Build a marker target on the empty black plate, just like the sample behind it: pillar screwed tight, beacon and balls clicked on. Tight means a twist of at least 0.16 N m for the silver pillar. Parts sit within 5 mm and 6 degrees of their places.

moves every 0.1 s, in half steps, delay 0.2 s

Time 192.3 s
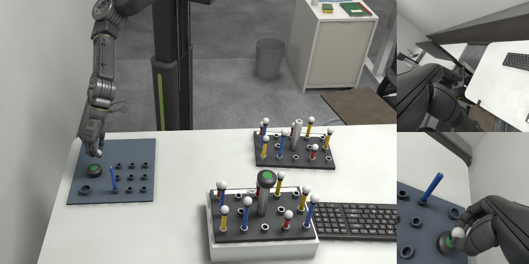C540 R423715474500600500466500406014t513525604i519552605m505552605r492533549l482534544e426642565 L615589535500600500411500545081t513510603i518411604m503410605r489410602l476412586e593556622

R560448415499478498500e518524432
R553460422499482498500e509508432
R535476447500488500500t500513496r499501499l500501499
hold
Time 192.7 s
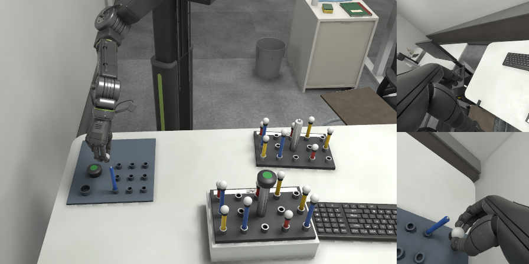C540 R432707461500600500477500403014t513525604i519552605m505552605r492534548l482535543e428646558 L616589535500600500411500545081t513510603i518411604m503410605r489410602l476412586e593556622

hold
hold
hold
hold
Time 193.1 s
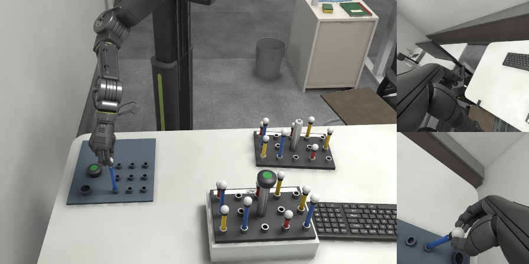C540 R435705455500600500480500402014t513525604i519552605m505552605r491535547l482536543e429646552 L616589535500600500411500545081t513510603i518411604m503410605r489410602l476412586e593556622

R501504502
R501510502
R501514502
R499518503
